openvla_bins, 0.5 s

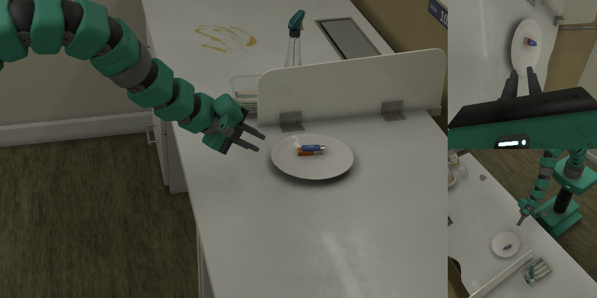R 74 -18 1710, 74 34 58, 47 -88 -8, 20. Camera 1778, -1 -84 -55

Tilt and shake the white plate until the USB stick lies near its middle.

140 154 156 172 156 124 46
